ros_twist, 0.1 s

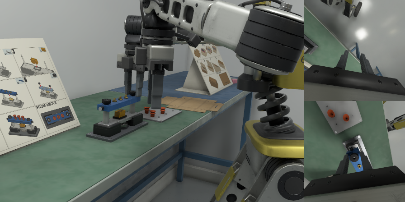R 392 -77 111, 0 0 -100, -83 56 0, 34. L 301 288 167, 0 0 -100, -25 97 0, 36. Base. Camera 255 1020 331, 7 -97 -22, -100 -8 5

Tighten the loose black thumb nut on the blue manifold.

right_twist: {linear: {x: 0.000, y: 0.000, z: 0.000}, angular: {x: 0.00, y: 0.00, z: 0.03}}
right_gripper: {position: 0.034}
left_twist: {linear: {x: 0.000, y: 0.000, z: 0.000}, angular: {x: 0.00, y: 0.00, z: 0.00}}
left_gripper: {position: 0.036}
cmd_vel: {linear: {x: 0.000, y: 0.000}, angular: {z: 0.00}}
